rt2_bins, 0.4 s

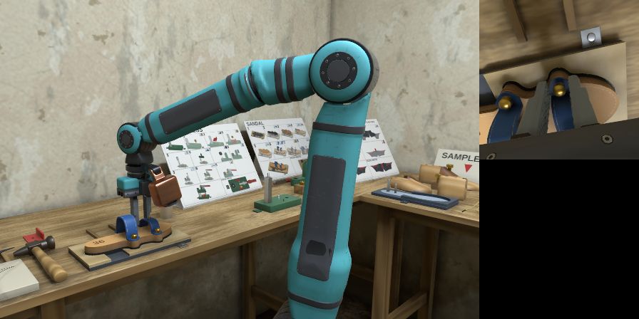R 515 12 52, 0 0 -100, -36 -93 0, 22. Camera -189 782 386, 46 -87 -17, -89 -46 0

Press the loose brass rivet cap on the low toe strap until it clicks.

0 128 128 137 128 128 128 206
